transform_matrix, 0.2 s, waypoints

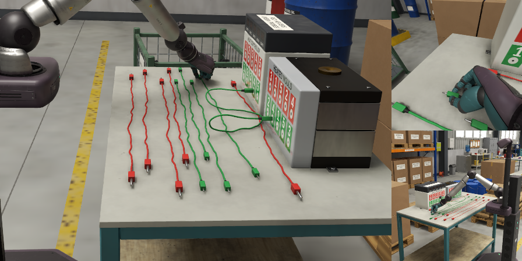R 627 427 14, -2 57 -82, 100 4 0, 0, tips 16 35 124, 17 56 126, 6 44 72, -10 40 64, -21 39 57. Base. Camera 357 -1601 574, 12 93 -36, 99 -11 5
matrix: -0.032 0.999 -0.023 0.627 0.818 0.040 0.574 0.427 0.574 -0.001 -0.819 0.014; gripper: 0.000; thumb: 0.016 0.035 0.124; index: 0.017 0.056 0.126; middle: 0.006 0.044 0.072; ring: -0.010 0.040 0.064; little: -0.021 0.039 0.057
base: 0.000 0.000 0.000

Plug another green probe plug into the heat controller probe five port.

matrix: -0.032 0.999 -0.023 0.627 0.818 0.039 0.573 0.427 0.574 0.000 -0.819 0.012; thumb: 0.018 0.055 0.116; index: 0.020 0.037 0.117; middle: 0.006 0.044 0.069; ring: -0.010 0.040 0.062; little: -0.020 0.040 0.055
